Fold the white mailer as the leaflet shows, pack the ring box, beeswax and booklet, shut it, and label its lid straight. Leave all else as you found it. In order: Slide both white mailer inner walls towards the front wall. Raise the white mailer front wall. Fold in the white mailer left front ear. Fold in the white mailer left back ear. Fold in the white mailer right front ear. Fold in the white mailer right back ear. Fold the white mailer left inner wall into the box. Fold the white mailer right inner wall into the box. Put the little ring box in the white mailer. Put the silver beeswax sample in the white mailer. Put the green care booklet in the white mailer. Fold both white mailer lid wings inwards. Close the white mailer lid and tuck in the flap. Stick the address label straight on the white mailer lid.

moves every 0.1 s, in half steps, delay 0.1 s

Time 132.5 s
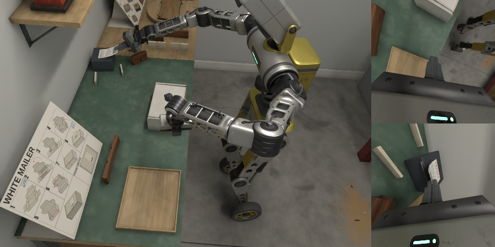C550 R413741582412547494453412497000e529696592 L496719422497597526599500512000e559656372

R546438503
R546444501
R532462502
R512484499
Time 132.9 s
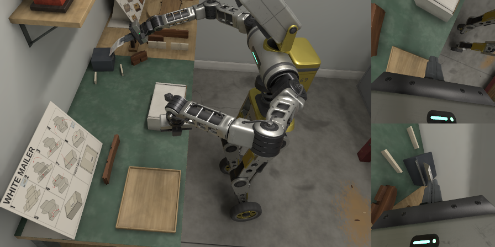C550 R422728582412547494453412497000e539691602 L496719422497597526599500512000e559656372

R500498498500500500500
hold
R500500500
hold
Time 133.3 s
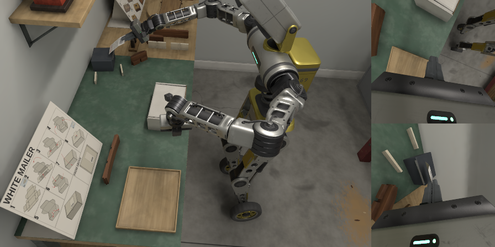C550 R423727582412547494453412497000e540690604 L496720422497597526599500512000e559656372

R504498496
R529480477499506494500
R557458458500512486500
R571446448500514484500
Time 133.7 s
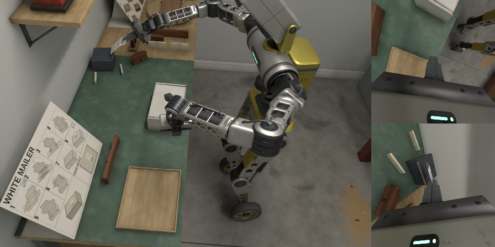C550 R427724579413550496450413499000e542690605 L496719422497597526599500512000e559656372

R573448444500514484500
R575460444498514484500
R579470445498514484500
R583486443498514484500
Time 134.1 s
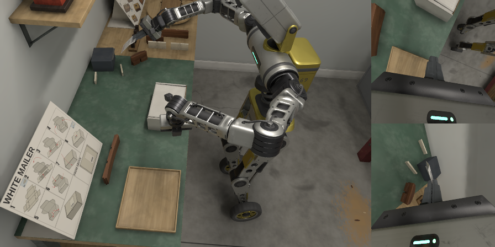C550 R443714567420560504441420505000e545686608 L496719422497597526599500512000e559656372

R587498442498514484500
R590502440498512484500
R590504440500512484500
R587504442500512484500e474494485
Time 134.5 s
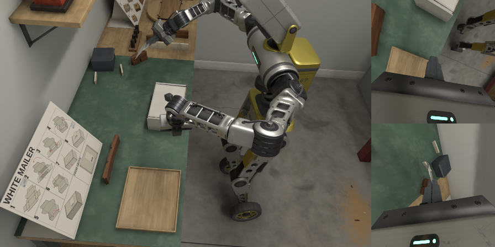C550 R462713555428568511433427512000e544685607 L496719422497597526599500512000e559656372

R579504449500512486500
R552502466499508490500
R524502485
R506502497
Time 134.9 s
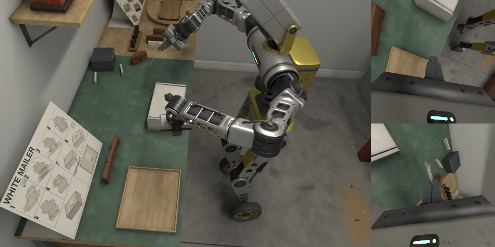C550 R476714546434574516428432517000e539684604 L496719422497597526599500512000e559656372

R500502498
hold
hold
B500500499
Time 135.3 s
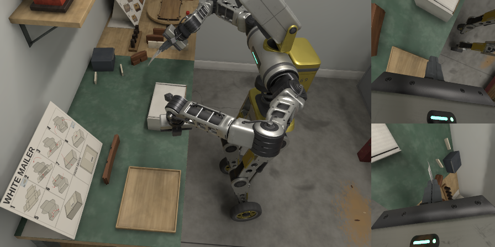C550 R476714546435574516428433517000e538684603 L496719422497597526599500512000e559656372

B500500489
B500500472
R500500502 B500500456
R502500504 L498500504 B500500448
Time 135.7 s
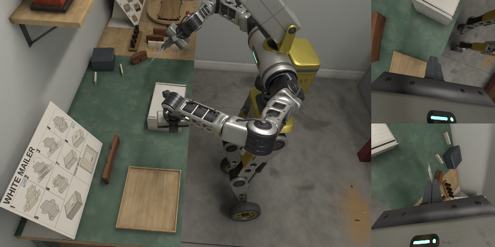C550 R479714552436574519429433521000e543684606 L493719428498597526600500506000e555656373

B500500452
B500500465
L502500498 B500500484
R498500496 L502500496
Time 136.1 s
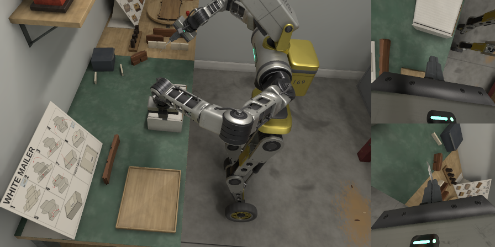C550 R488714568439574527432433530000e559684613 L485719443501597526600500494000e539656381

hold
hold
hold
hold
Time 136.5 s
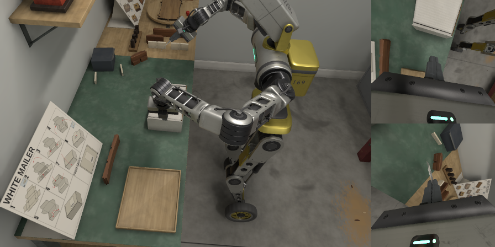C550 R488714567439574527432433530000e559684613 L486719442501597526600500494000e539656381

hold
R500506460503494510500
R501512420505490520500
R502514402505488522500
R502512402505488524500
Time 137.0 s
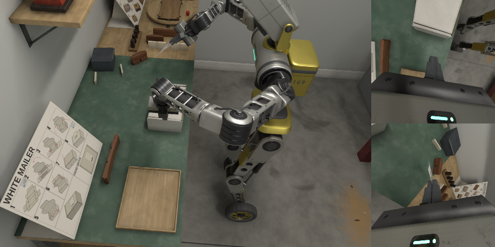C550 R488715562434571526434429527000e555687610 L486719442501597526600500494000e539656381

R502514404505488524500
R502514404505488524500 L498500504
R506516403505488522500e442528429 L493506518498500500500
R512518405507488522500 L486512537496502500500
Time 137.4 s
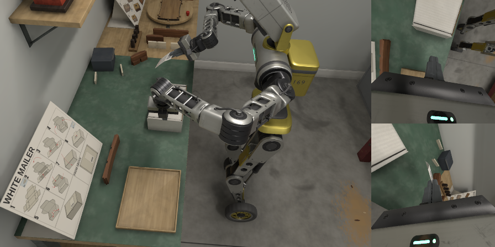C550 R488718538420555522447417518000e541695597 L486719442501597526600500494000e539656381

R517522409507488522500 L481518555496502500500
R521524411505488520500 L476520566494502500500
R523524410505488520500 L476520570494502500500
R522524408505488522500 L476520570494504500500e454496567
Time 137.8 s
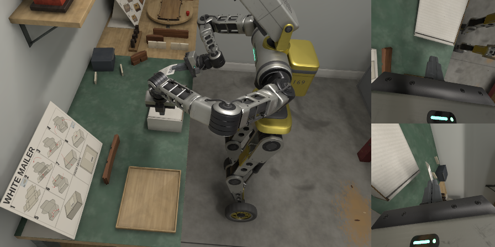C550 R492722518410541517460409509000e531702580 L482723453502597522600500493000e531656390

R521524411505488520500 L476520568494502500500e458498569
R519520421503490518500e500546428 L478518561494502502500e466500564
R513514449503494512500e509542455 L486512541
R507506478 L495504516
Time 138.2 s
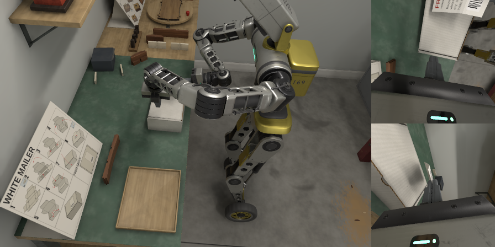C550 R496727499404526510474404503000e528710563 L477727467502598518600500491000e521655405

L498500504
R500500498500498500500 L500500500500500500500
L500500500
hold
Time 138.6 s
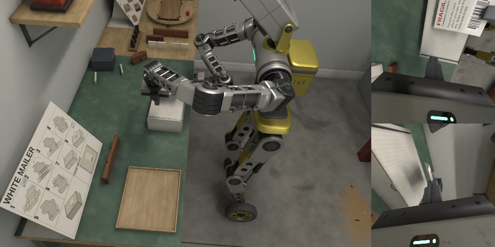C550 R497728496403524510476403502000e529712560 L476728469501598517600500491000e520656407

R500504502500500502500 L500502504
R498516502500500508500e512518503 L500512526494500500500
R496532502501500516500e522536507 L499524550488500501500
R496540506501500520500e528542506 L500530564486500501500
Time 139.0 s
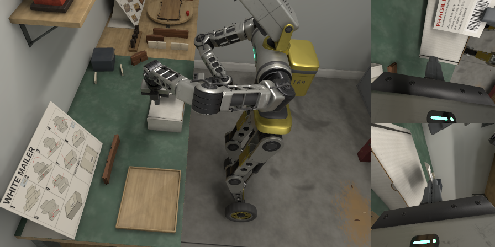C550 R497729496403523509477403502000e529714560 L476728470501599517600500491000e519656409

R496540504501500518500e530540506 L500528564488500501500
R500532500503500512500e526534504 L502526564488500503500
R502528500502500504500e520526503 L506524566488500503500
R504526500500500498500e518522503 L506524564490500501500
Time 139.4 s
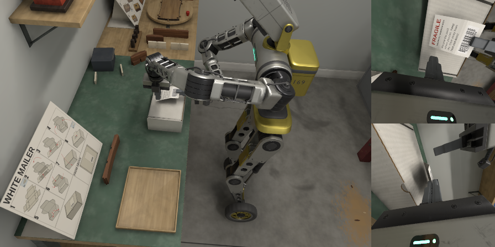C550 R496737497401509509491400501000e535722562 L476735485501600506600500490000e514657426

R502524500498500494500e518520503 L506528558492500500500
R502520500500500494500e516516505 L505538542
R500516500500500494500e514514505 L501544524
R500510500 L501538510
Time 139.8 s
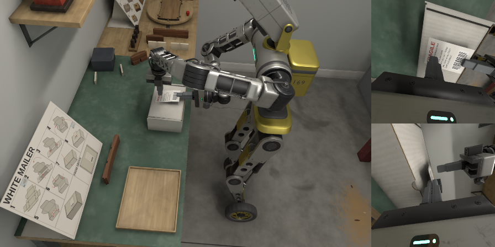C550 R497742497401512509488401501000e539726562 L477741497500600500600500490000e513662440

L500530502
L500516500
R500500500500500500512
hold
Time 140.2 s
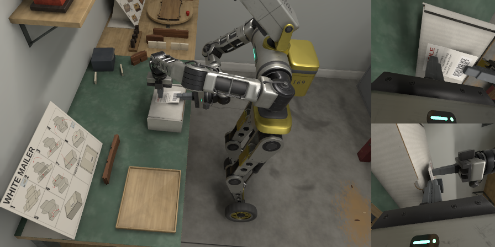C550 R497744497401514509486401501000e540727563 L477747499500600500600500491000e512665441

hold
hold
R504502500
R518500499e514514499
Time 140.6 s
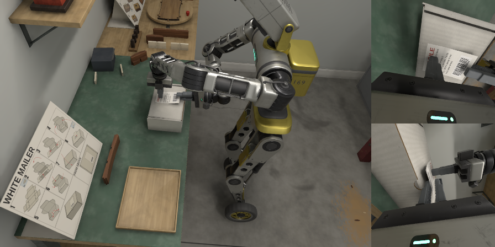C550 R497743497401513509487401501012e540727563 L477747499500600500600500491000e512665441

R534498498e528528498
R544498495e536534498
R542496497e538534498 L502506500
R543492511e547532511 L514492499
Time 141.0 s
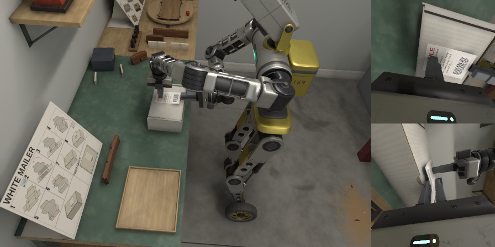C550 R502743496401514509486401501012e545732562 L477747499500600500600500491000e512665441

R544492529500500500506e556530529 L530480496
R533490552500500500500e559520554 L544484495
R518494573500500500503e563508576 L550500495
R507496584e565496586 L532518496
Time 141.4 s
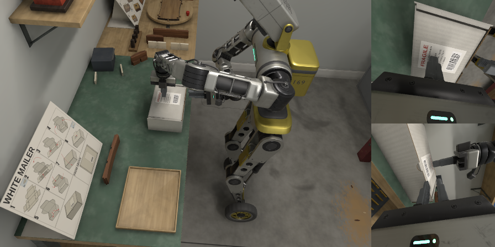C550 R511741502401514509486401501018e556738569 L483744498500600500600500490000e513661439

R507496584500500502505e555480585 L512524499
R507496584 L502518500
R507496584500500500504 L502506500
R507496584 L514492499
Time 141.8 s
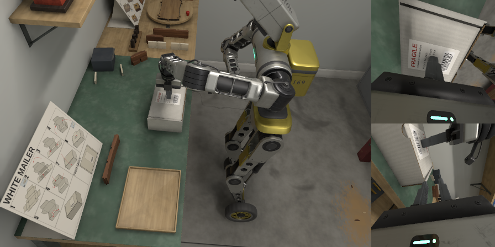C550 R513740518401514509486401501027e568734588 L487747498500600500600500491000e513661438

R507496578 L530480496
R505496548 L544482495
L550500495e506478494
L534518496
